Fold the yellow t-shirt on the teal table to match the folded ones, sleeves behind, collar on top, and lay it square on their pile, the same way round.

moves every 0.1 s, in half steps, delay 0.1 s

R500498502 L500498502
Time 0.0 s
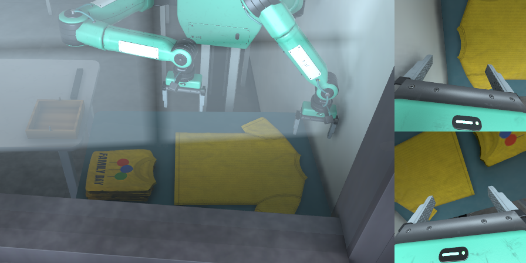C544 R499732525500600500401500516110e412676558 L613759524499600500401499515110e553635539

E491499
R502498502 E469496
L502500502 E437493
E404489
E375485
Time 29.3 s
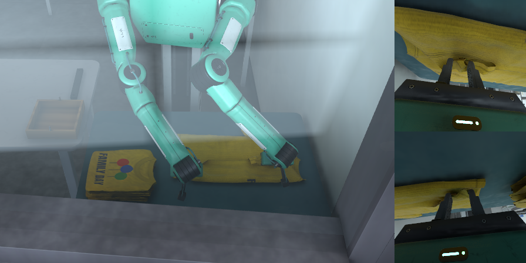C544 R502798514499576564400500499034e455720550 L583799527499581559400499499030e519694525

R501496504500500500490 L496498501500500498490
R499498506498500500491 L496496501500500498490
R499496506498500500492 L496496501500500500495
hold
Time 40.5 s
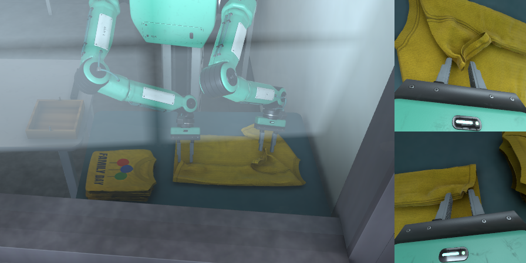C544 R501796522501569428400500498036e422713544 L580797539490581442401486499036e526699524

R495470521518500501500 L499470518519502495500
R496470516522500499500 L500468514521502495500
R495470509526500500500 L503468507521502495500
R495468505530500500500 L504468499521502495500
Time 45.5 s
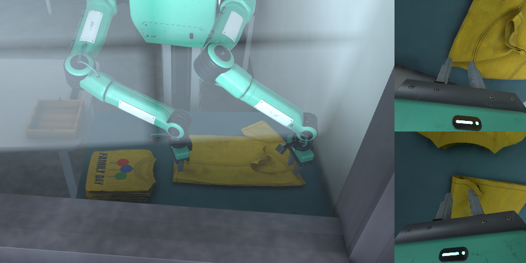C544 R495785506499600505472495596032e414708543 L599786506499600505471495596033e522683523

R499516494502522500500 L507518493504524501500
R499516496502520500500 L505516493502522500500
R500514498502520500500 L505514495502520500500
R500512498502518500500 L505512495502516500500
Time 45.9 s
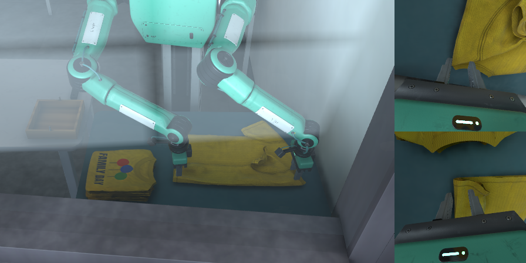C544 R495789505499600507488493599032e416710543 L600790504499600508489492599033e524687522

R500510498502514500500 L505510497502514502500
R498506500 L502506500
L500502502500504500500
R498498502
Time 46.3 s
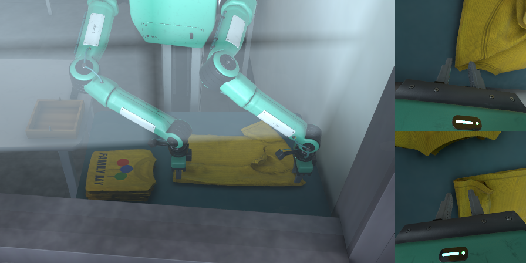C544 R495792504500600509498491600032e417712544 L602793503499600509498491600033e526690522

L498496502
hold
hold
L500496502
hold
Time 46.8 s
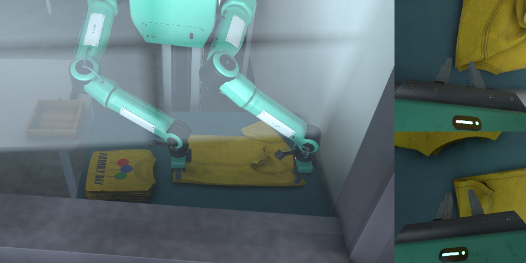C544 R495792504500600509498491600032e417712544 L602793503500600509499491600033e526690522

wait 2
R498500502 L497500504496500499503
R498502502 L495502505494500499511
L493506507494500499500
R500502502 L493510507492500499508e500500500
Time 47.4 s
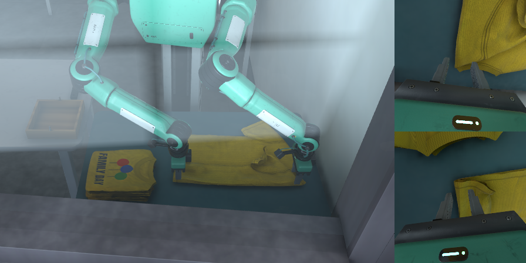C544 R495792504500600509498491600032e417712544 L601794503500600507499493600044e526689522

R500504502 L495516507492500501500
R499506504 L495518505492500501500
R500506502 L495522503494500499500
R498506502 L495522503496500499500
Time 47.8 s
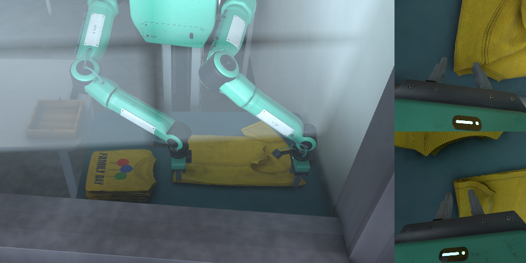C544 R495794504500600509498491600032e418713544 L600797504500600501499499600052e526690522

R498506502 L496520501
R498506502 L498518500500500500496
R500506502 L498510498504500501500
R500506502 L500502498508500499494
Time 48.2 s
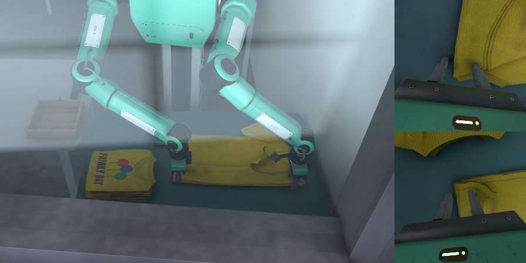C544 R495795504500600509498491600032e418714544 L600802504500600501499499600048e526693523

R500506502 L501496494
R500506502 L501496494504500501495
R500504502 L501496494506500501500
R499504504 L501498494508500499495
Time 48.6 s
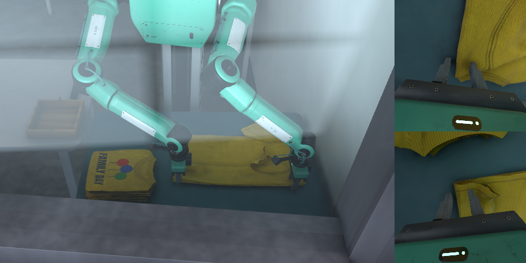C544 R495797504500600509498491600032e419715545 L600802503499600505499495600038e527694523

R497504504 L501498496
R498504502500502500500 L501498496502500500495
R498502502 L501496496
R500502502 L501498496
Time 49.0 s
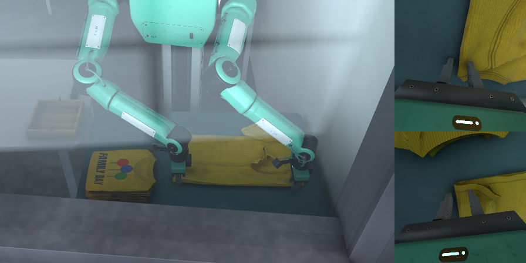C544 R495798504500600509499491600032e419715545 L601802501499600509499491600028e528695523

L498498498
L498498500
hold
hold
hold
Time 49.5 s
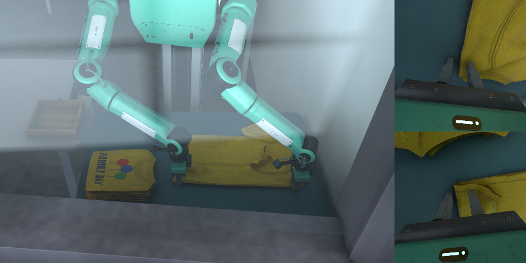C544 R495798504500600509499491600032e419716545 L601802500499600509499491600028e529695523

R500504502 L503494507
R502510500 L506492511
R502512500 L506496513
R502510500 L504502511
R500510500 L501506506
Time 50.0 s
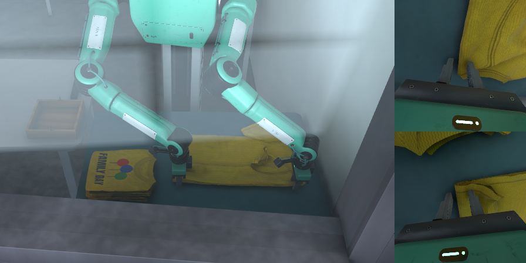C544 R496800504500600509499491600032e420717545 L602802502499600509499491600028e529695522

R498510502 L499508504
R498508502 L498506502
L500504502
R500502502
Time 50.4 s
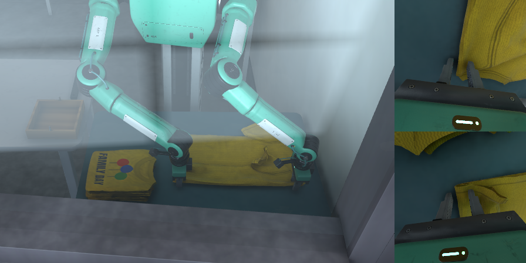C544 R496803504500600509499491600032e421718546 L602804502499600509499491600028e530696522

hold
hold
hold
R499500504500500500493 L497500504500500500495
R499502508500500500487 L499500506500500500490
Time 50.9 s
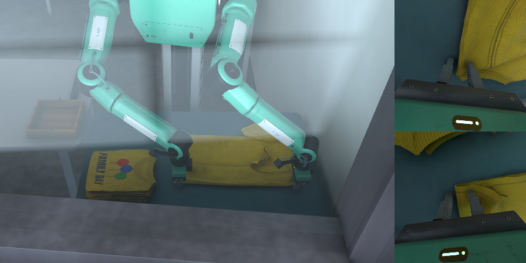C544 R496803504500600509499491600032e421718546 L602804502499600509499491600028e530697522

R499502508 L499500506
R499502508498500500493 L499500506498500500495
R499502510 L499500508
R497502510500500500495 L499500508500500500494
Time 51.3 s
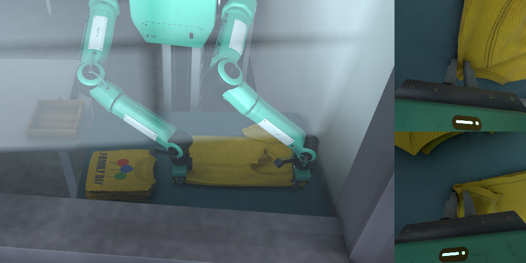C544 R496803505500600509499491600013e421718546 L602804503499600509499491600013e530696522

R497502510 L499500510
R497504508 L499502508
L499502508
hold
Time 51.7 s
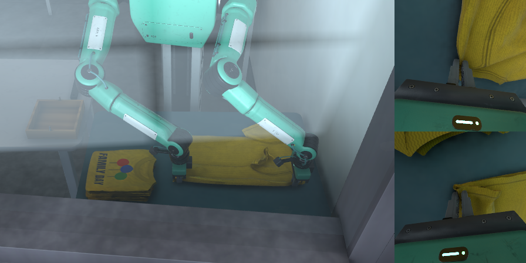C544 R496803506500600509499491600007e420718546 L602804504499600509499491600006e529696522

hold
R499504504500500500495 L498502502500500500495
R499502506 L497502504
hold
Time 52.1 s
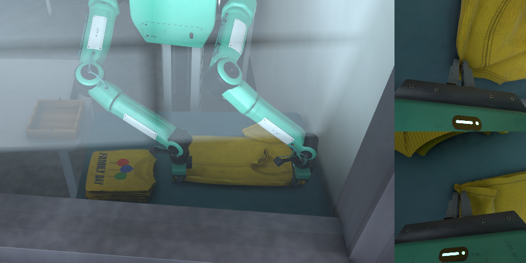C544 R496803506500600509499491600003e420718546 L602804504499600509499491600006e529696522

hold
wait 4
R497498504 L497496504
R495492503 L497490504498500500500
R496484501498500500500 L495484503
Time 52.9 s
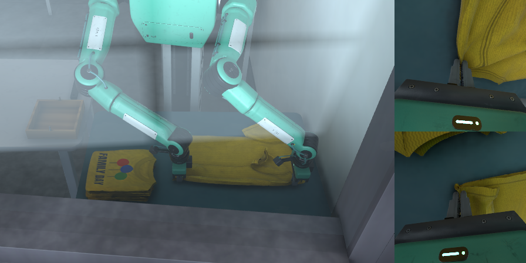C544 R496802506500600509499491600003e420718546 L602803505499600509499491600003e529696523

R496480501496500499500 L495478503498500500500
R496476501 L495474505498500500500
R494474501496500501500 L495474503496500499500
R494472499 L493472503
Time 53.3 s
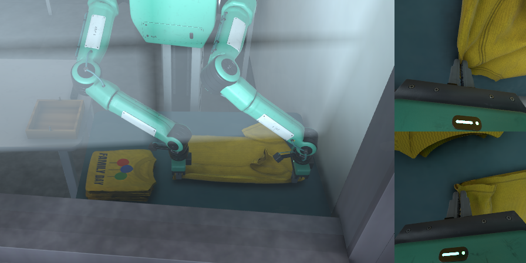C544 R495798506500600507499493600003e418716545 L601799505499600507499493600003e527693522

R494472499498500500500 L494470501498500500500
R494468499498500500500 L494468501498500500500e492474499
R494464499 L492466501496500499500
R492462499496498499500 L491462503
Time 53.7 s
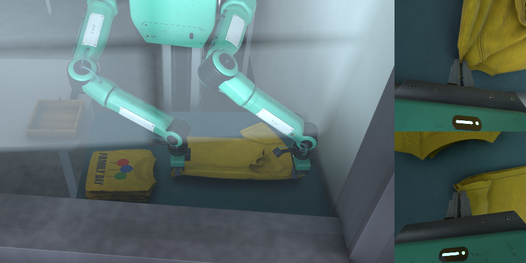C544 R494793506500600505499495600003e415713544 L600793505500600505499495600003e525688522

R492462499 L492460501
R490460497498500500500 L492458501498500500500
R491458495498500500500 L490458499496500499500
R491458495496500499500 L490458499
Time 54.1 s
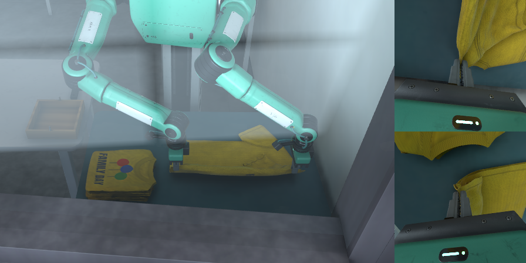C544 R493785505500600503498497600003e412709543 L599785505500600503499497600003e522683523

R491458495 L490458497496500501500
R490458497498500502500 L492456499
R492458497498500502500 L492458499
R495460495 L492460499498500500500
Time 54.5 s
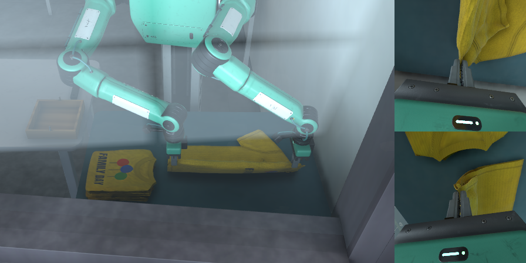C544 R491776503500600501498499600003e409704542 L597777504500600501499499600003e520677524

R495462495498500500500 L492460497
R493462495 L494462497
R492464497 L494464497
R494466497 L494464497
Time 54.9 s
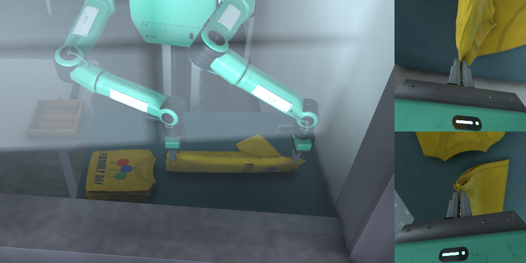C544 R490769502500600500498500600003e408699542 L596770503500600500499500600003e517672525

R495466495 L494464497
R495466495 L496468499
R494468497 L496468497
R496470497 L496470497
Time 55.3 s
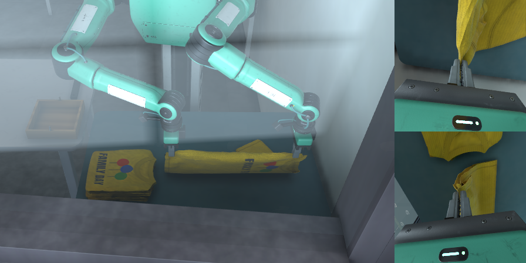C544 R489762501500600500498500600003e407696541 L595763502500600500499500600003e515668526

R496472497 L494472497e497482504
R496476497 L496476497
R496478497 L496476497
R498480498 L496480499
